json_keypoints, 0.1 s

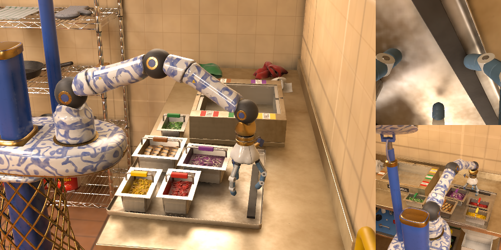R 665 -137 24, 1 0 -100, 47 -88 1, 89, tips 0 -57 147, 38 22 147, -49 28 147. Base. Camera 668 -1496 814, -12 91 -40, 99 13 -1
{"arm": {"points": [663.2, -136.9, 144.5, 639.6, -89.4, 23.9, 690.2, -185.5, 25.0], "thumb": [0.0, -57.0, 146.8], "index": [37.6, 21.7, 146.6], "middle": [-48.9, 28.3, 146.7]}, "base": [0.0, 0.0, 0.000]}

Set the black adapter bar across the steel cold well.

{"arm": {"points": [663.2, -136.5, 142.9, 639.2, -90.0, 22.6, 688.6, -183.7, 23.2], "thumb": [0.0, -57.4, 147.0], "index": [33.4, 19.2, 146.5], "middle": [-49.1, 29.0, 146.7]}}
